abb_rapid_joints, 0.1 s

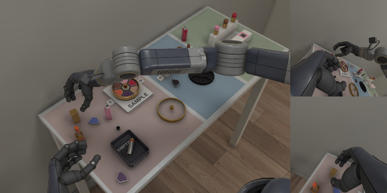R joints -7 72 -63 54 36 -60 67, 650 152 892, 6 40 -92, 100 -2 6, 38, tips 15 20 124, 24 73 125, 6 73 125, -10 40 66, -22 39 59. L joints 73 32 -46 86 102 -82 18, 475 251 938, -4 -99 -13, -100 3 6, 38, tips 14 -20 124, 21 -74 125, 4 -73 125, -13 -74 121, -28 -76 109. Torso joints 490. Base. Camera 139 414 1581, 42 -47 -78, -74 -67 -1
T_ROB_R: MoveAbsJ [-7.4,72.4,-63.4,53.7,35.7,-59.7,67.5], vmax, fine, tool0;
T_ROB_R: g_MoveTo 37.7;
T_ROB_R: Set_thumb [15.0,20.2,124.1];
T_ROB_R: Set_index [23.9,73.0,125.0];
T_ROB_R: Set_middle [5.9,72.9,125.0];
T_ROB_R: Set_ring [-9.6,39.9,66.1];
T_ROB_R: Set_little [-21.6,39.3,59.1];
T_ROB_L: MoveAbsJ [73.1,31.7,-45.9,86.3,102.4,-82.3,17.7], vmax, fine, tool0;
T_ROB_L: g_MoveTo 38.2;
T_ROB_L: Set_thumb [14.3,-20.3,123.9];
T_ROB_L: Set_index [20.7,-73.5,125.4];
T_ROB_L: Set_middle [4.1,-73.5,125.1];
T_ROB_L: Set_ring [-12.8,-74.2,121.1];
T_ROB_L: Set_little [-27.9,-75.7,109.0];
Set_torso [489.6];
Set_base [0.0,0.0,0.0];

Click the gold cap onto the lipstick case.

T_ROB_R: MoveAbsJ [-4.5,69.3,-62.3,55.7,32.9,-56.3,74.3], vmax, fine, tool0;
T_ROB_R: g_MoveTo 37.9;
T_ROB_R: Set_thumb [15.2,20.8,124.0];
T_ROB_R: Set_index [23.8,73.0,124.9];
T_ROB_R: Set_middle [5.9,73.0,125.0];
T_ROB_R: Set_ring [-9.7,40.0,65.9];
T_ROB_R: Set_little [-21.3,39.3,58.5];
T_ROB_L: g_MoveTo 38.7;
T_ROB_L: Set_thumb [14.4,-20.2,123.9];
T_ROB_L: Set_index [20.7,-73.9,125.4];
T_ROB_L: Set_middle [4.0,-73.6,125.0];
T_ROB_L: Set_ring [-12.8,-74.9,121.3];
T_ROB_L: Set_little [-27.9,-75.9,109.0];
Set_base [0.0,-0.1,0.0];
